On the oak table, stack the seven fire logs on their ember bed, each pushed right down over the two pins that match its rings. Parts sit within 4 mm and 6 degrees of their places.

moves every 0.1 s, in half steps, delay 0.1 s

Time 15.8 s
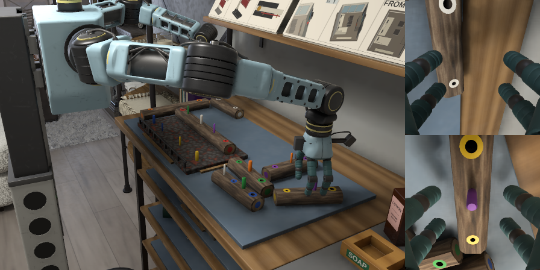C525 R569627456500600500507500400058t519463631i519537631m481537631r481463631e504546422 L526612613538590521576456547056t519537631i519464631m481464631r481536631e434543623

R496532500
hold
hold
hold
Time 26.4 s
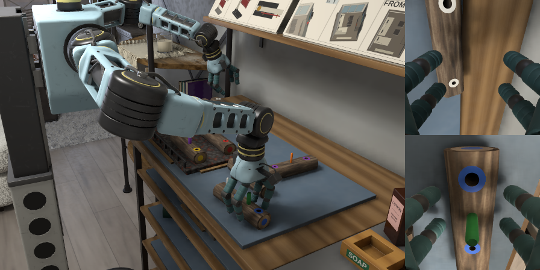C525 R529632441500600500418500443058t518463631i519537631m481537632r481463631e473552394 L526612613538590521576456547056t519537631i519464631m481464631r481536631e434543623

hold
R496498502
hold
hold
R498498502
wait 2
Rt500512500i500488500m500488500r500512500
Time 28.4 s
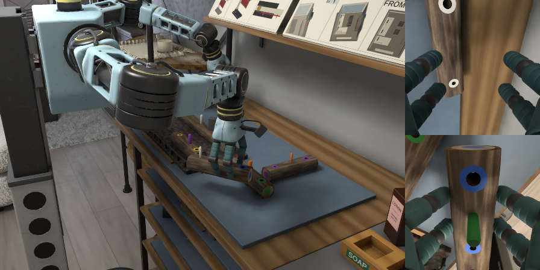C525 R517616464501600499460500408037t518474630i519527631m481527631r481474631e479550397 L526612613538590521576456547056t519537631i519464631m481464631r481536631e434543623

R436460617502418500500e581462564
R436466617502418500500e586454585
R438472617502418500500
R436480617500418502500
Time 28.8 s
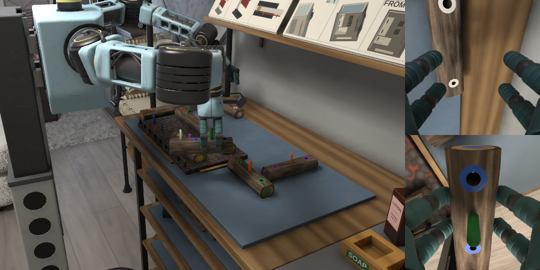C525 R506610485502600499509499400037t518474630i519527631m481527631r481474631e493544408 L526612613538590521576456547056t519537631i519464631m481464631r481536631e434543623

R436486619500418502500
R436492619502418502500
R436496619502418502500
R434498617502418502500e538484642
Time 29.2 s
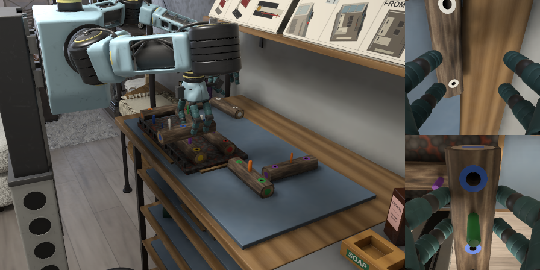C525 R495607505502600499556498417037t518474630i519527631m481527631r481474631e506537429 L526612613538590521576456547056t519537631i519464631m481464631r481536631e434543623

R434500617502418500500
R436500617502418500500
R436502617502418500500
R436506617502418500500
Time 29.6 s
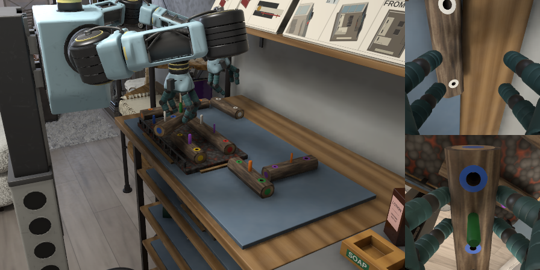C525 R484608526502600499589498454037t518474630i519527631m481527631r481474631e512535454 L526612613538590521576456548056t519537631i519464631m481464631r481536631e434543623

R436510617502418500500
R436518617502418502500
R436522617502418500500
R438528615502418500500
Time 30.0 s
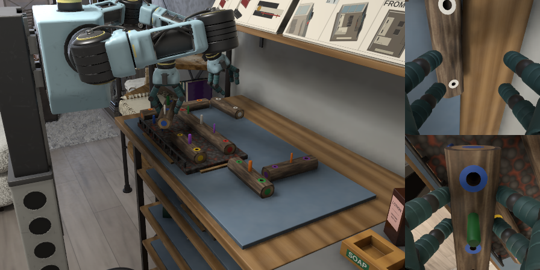C525 R473610546501600499600499503037t518474630i519527631m481527631r481474631e509538478 L526612613538590521576456548056t519537631i519464631m481464631r481536631e434543623

R442532605502424500500
R456538580502442500500
R471542549502464500500
R487530521
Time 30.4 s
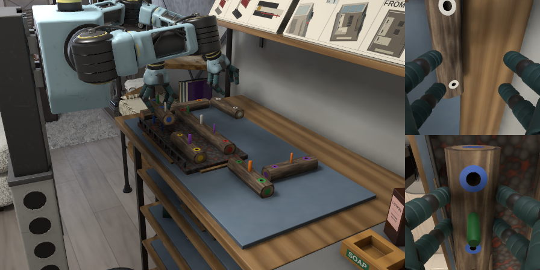C525 R464616564502600499590499543037t518474630i519527631m481527631r481474631e500544497 L526612614538590521576456548056t519537631i519464631m481464631r481536631e434543623

hold
hold
R498500498502500500500
R498500498
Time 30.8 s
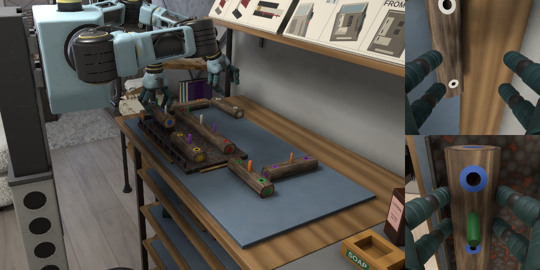C525 R463619565501600500588499547037t518474630i519527631m481527631r481474631e498546500 L526612613538590521576456548056t519537631i519464631m481464631r481536631e434543623

hold
R500504496500498500500
R502508494
R500512494498498500500
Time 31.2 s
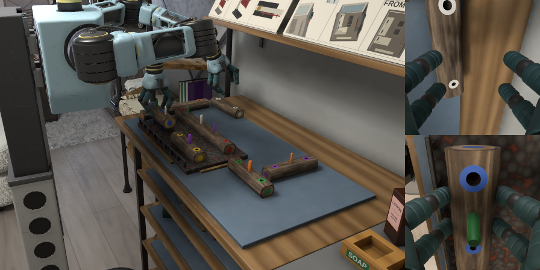C525 R463619565501600501588498548037t518474630i519527631m481527631r481474631e498546500 L526612613538590521576456548056t519537631i519464631m481464631r481536631e434543623

R500516496
R498518498
R498518498
R498514498
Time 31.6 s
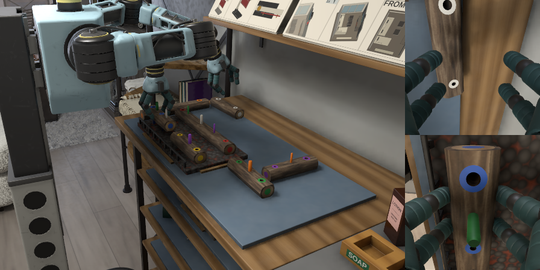C525 R463622565501600500588499548037t518474630i519527631m481527631r481474631e498548500 L526612613538590521576456548056t519537631i519464631m481464631r481536631e434543623

hold
hold
hold
hold
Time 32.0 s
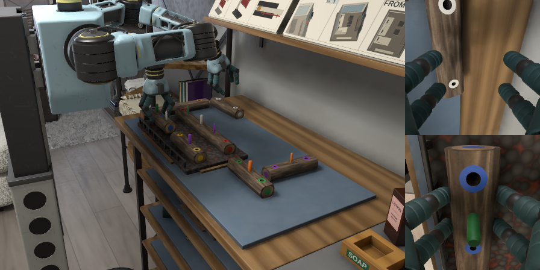C525 R463624565501600500588499548037t518474630i519527631m481527631r481474631e498549500 L526612613538590521576456548056t519537631i519464631m481464631r481536631e434543623

R498512498
R498522498
R498532498
R500534498
R500530498
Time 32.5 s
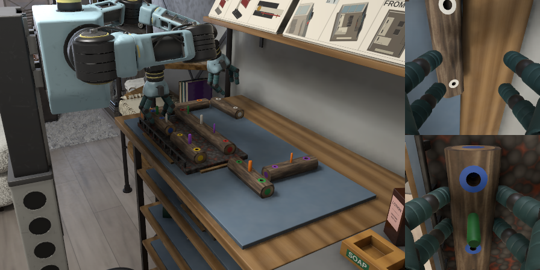C525 R463626565501600500588499548037t518474630i519527631m481527631r481474631e498550501 L526612613538590521576456548056t519537631i519464631m481464631r481536631e434543623

R498524498
R498512498
R498506498
hold
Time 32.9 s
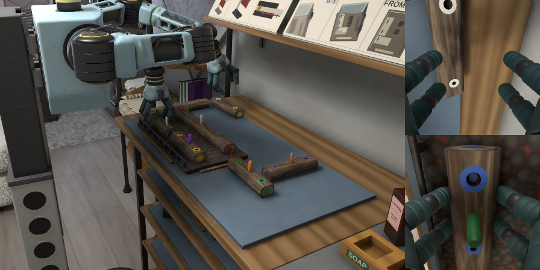C525 R463629565502600500588499548037t518474630i519527631m481527631r481474630e497551501 L526612613539590521576456547056t519537631i519464631m481464631r481536631e434543623

R498504498
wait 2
Rt500518494i500471489m500471489r500528489
Rt500499500i500499500m500499500r500499500
R498502498t500498500i500502500m500502500r500498500
R498498498t500496500i500504500m500504500r500496500
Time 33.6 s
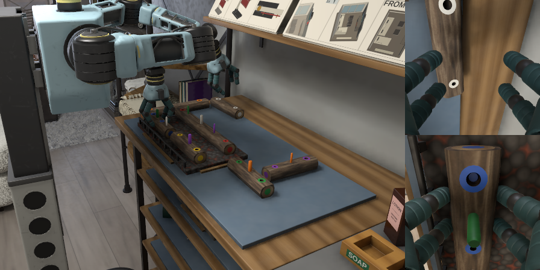C525 R463629565501600500588499548038t518474630i519528631m481527631r481474630e497551501 L526612613538590521576456548056t519537631i519464631m481464631r481536631e434543623

R498482498t500495500i500505500m500506500r500495500
R500462492t500494501i500505500m500506500r500494500
R512444471t500496501i500503500m500504500r500496501
R527438445m500501500
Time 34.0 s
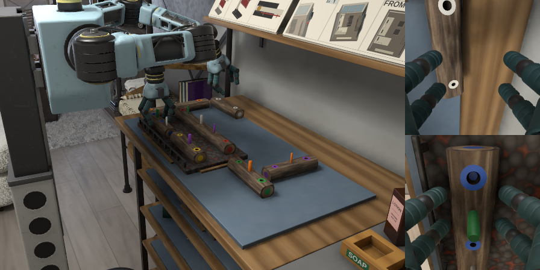C525 R463626565501600500587499548049t518468630i519533631m481533631r481468631e498550500 L526612614538590521576456548056t519537631i519464631m481464631r481536631e434543623

R542448418e548454420
R554462399e551462403
R558472391500502500500
R560478387
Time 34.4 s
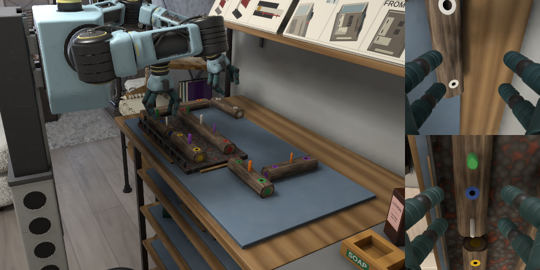C525 R470617553502600501587498548052t518466631i519534631m481534631r481466631e505542488 L526612613538590521576456548056t519537631i519464631m481464631r481536631e434543623

R564482389
R568484389498502502500
R570488392
R572492394
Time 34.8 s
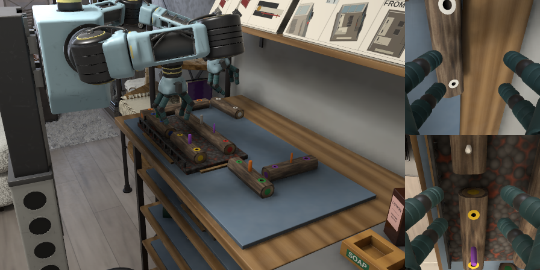C525 R481613534501600502588498548052t518466631i519534631m481534631r481466631e512539466 L526612613538590521576456548056t519537631i519464631m481464631r481536631e434543623

R576496396498502500500
R578498396e480500379
R580500398e472504386
R581500400498502500500e464504390
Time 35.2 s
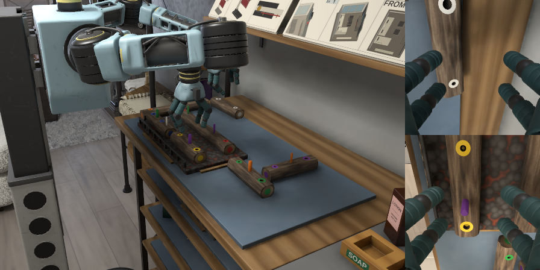C525 R495612516500600502588499547052t518466631i519534631m481534631r481466631e511539443 L526612613538590521576456547056t519537631i519464631m481464631r481536631e434543623

R583502402 Le506500496
R587504405
R591508409
R593510413498502500500
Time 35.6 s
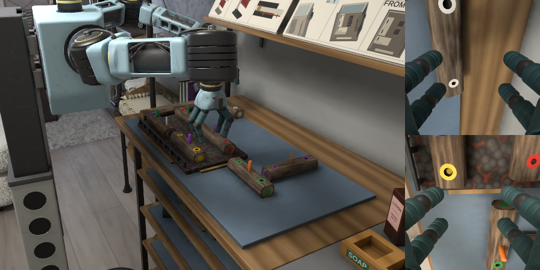C525 R510612499500600501589499546052t518466631i519534631m481534631r481466631e504540424 L526612613538590521576456547056t519537631i519464631m481464631r481536631e434543623

R594512421
R592514427
R577514442498502498500
R556510457
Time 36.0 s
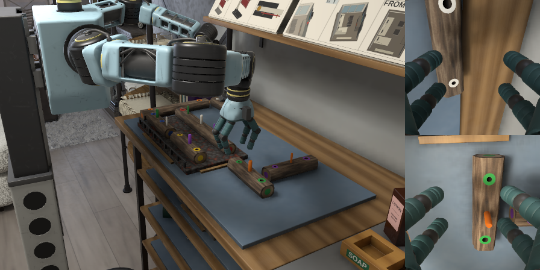C525 R524614487499600501589500545052t518466631i519534631m481534631r481466631e499543415 L526612613538590521576456547056t519537631i519464631m481464631r481536631e434542623

R531506476
R513502489
hold
hold
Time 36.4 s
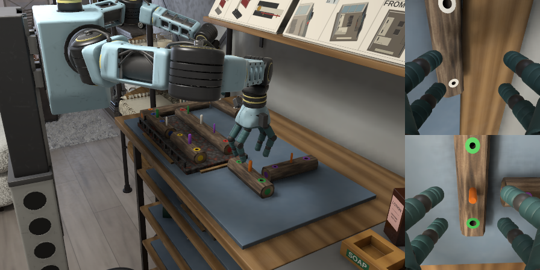C525 R534616480500600501589500545052t518466631i519534631m481534631r481466631e498544414 L526612613538590521576456547056t519537631i519464631m481464631r481536631e434542623

hold
R498516502
R498534502498500500500
R498558502
R498570502e515512519
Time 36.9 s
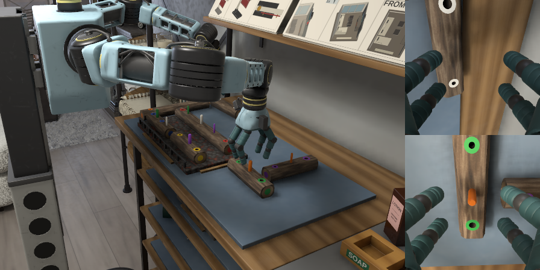C525 R534619480500600500589500545052t518466631i519534631m481534631r481466631e498545414 L526612613538590521576456547056t519537631i519464631m481464631r481536631e434542623

R498568500
R498554500
R498532500
hold
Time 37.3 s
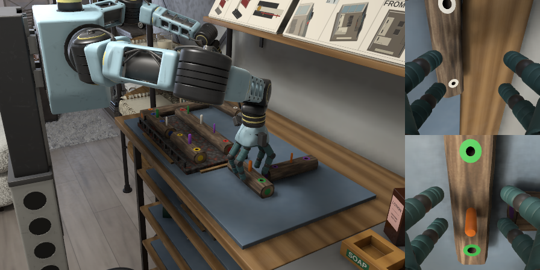C525 R534630480500600500589500545052t518466631i519534631m481534631r481466631e501547417 L526612613538590521576456547056t519537631i519464631m481464631r481536631e434542623

hold
hold
R498500500t500506500i500494500m500494500r500506500
Rt500503500i500495500m500495499r500505499
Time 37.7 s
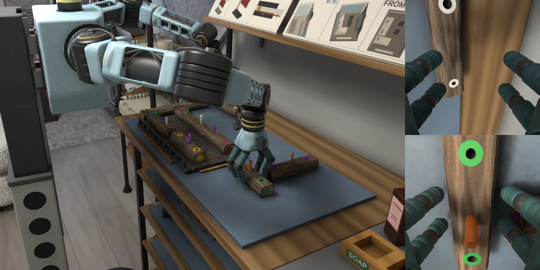C525 R534632480500600500589500545052t518466631i519534631m481534631r481466631e501548417 L526612613538590521576456547056t519537631i519464631m481464631r481536631e434542623

R498502500t500515497i500477495m500477494r500523494
R496498500t500528490i500459482m500459482r500541482
R496480502500502500500t500536483i500451469m500450469r500550469
R491458510500506500500t500534484i500452470m500452470r500549470
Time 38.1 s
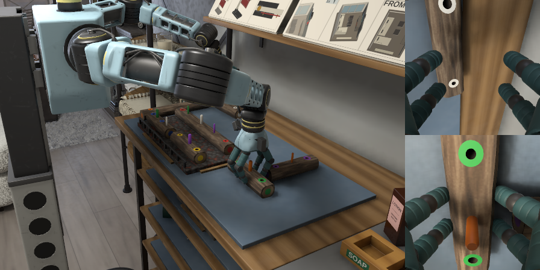C525 R534633480500600500589500545037t518473630i519526630m481527630r481473630e501548417 L526612613538590521576456547056t519537631i519464631m481464631r481536631e434542623

R476436535500518500500t501533485m500452470
R459424562498532500500
R443418585498544500500
R437420595498552500500e531464556
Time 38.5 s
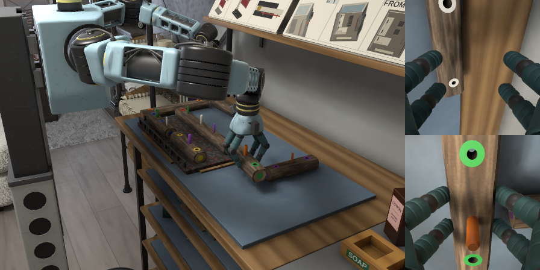C525 R531623485500600500593500536037t519474629i519526630m481526630r481474630e501546418 L526612613538590521576456547056t519537631i519464631m481464631r481536631e434542623

R435426601500556500500e533462566
R432434605500556500500e534462580
R428444608500558500500e533466594
R426452612502560500500e529468602
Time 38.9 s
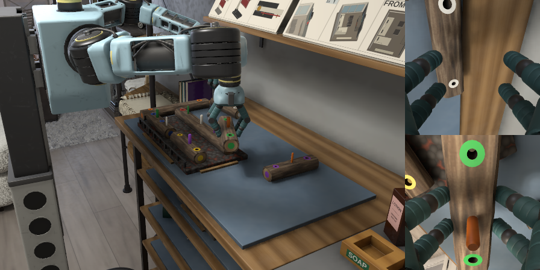C525 R519609505501600498600499500037t519474629i519526630m481526630r481473630e507539429 L526612613538590521576456547056t519537631i519464631m481464631r481536631e434542623

R424462614502562498500
R424472616502564498500
R422484618502564500500
R421494620502564500500
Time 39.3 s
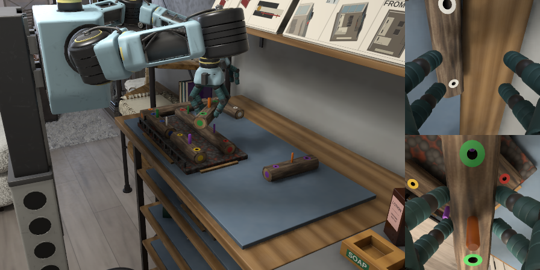C525 R506603525501600498593498462037t519474629i519526630m481526630r481473630e511534448 L526612613538590521576456547056t519537631i519464631m481464631r481536631e434542623

R421500620502564500500e489492634
R423502620502566500500e477494633
R424506618502566498500
R424508618502564498500
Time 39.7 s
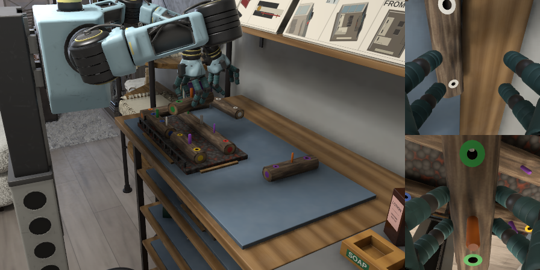C525 R492603546501600497571498429037t519474629i519526630m481526630r481473630e510532472 L526612613538590521576456548056t519537631i519464631m481464631r481536631e434542623

R424514616502562498500
R428520608504560498500
R446532581504546498500
R467538548504528498500
